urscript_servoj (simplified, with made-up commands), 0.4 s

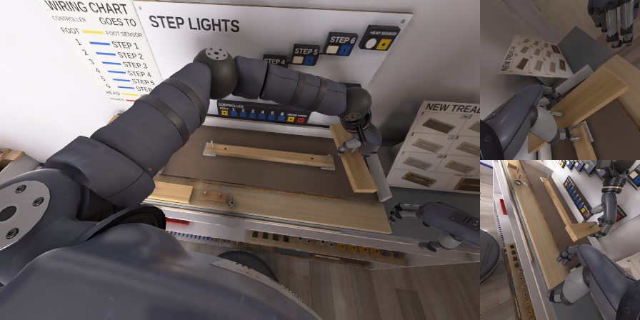R joints 8 89 -24 121 102 -45 -36, 397 -314 993, 0 -1 -100, 53 85 0, 60, tips 15 9 124, 24 84 125, 6 84 125, -10 40 66, -21 39 60. L joints 90 4 -102 75 80 -43 10, 574 -142 1015, 12 6 -99, -42 91 0, 53, tips 16 -13 124, 24 -81 125, 7 -81 125, -10 -43 56, -22 -41 51. Torso joints 773. Base. Head 26 56. Camera 114 31 1472, 50 25 -83, 44 -90 0
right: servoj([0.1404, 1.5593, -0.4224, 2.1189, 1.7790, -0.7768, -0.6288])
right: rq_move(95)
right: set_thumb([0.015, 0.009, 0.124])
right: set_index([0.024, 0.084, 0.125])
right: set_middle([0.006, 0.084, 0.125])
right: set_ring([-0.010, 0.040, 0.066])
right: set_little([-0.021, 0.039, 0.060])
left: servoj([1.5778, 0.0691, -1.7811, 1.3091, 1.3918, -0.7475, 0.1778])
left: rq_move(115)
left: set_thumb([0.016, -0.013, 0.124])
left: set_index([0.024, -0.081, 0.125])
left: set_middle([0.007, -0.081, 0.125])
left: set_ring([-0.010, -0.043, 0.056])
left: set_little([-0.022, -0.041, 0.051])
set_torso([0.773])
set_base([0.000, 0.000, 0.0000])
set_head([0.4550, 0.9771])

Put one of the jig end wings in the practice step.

right: servoj([0.1428, 1.5679, -0.4192, 2.1252, 1.7856, -0.7768, -0.6251])
right: rq_move(96)
right: set_middle([0.006, 0.085, 0.125])
right: set_little([-0.021, 0.039, 0.059])
left: servoj([1.3657, -0.1692, -1.6057, 0.8375, 1.4670, -0.7789, -0.2982])
left: rq_move(153)
left: set_thumb([0.016, -0.035, 0.121])
left: set_index([0.023, -0.071, 0.124])
left: set_middle([0.006, -0.071, 0.123])
left: set_ring([-0.010, -0.044, 0.056])
set_torso([0.769])
set_base([0.000, 0.000, -0.0001])
set_head([0.4524, 0.9781])
